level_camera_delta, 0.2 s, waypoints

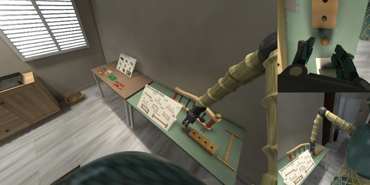R 442 764 426, 0 100 0, -90 0 -43, 60. Base. Camera 884, 0 68 73, 100 0 0

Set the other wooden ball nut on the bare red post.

R496520500500499500500 B500500500
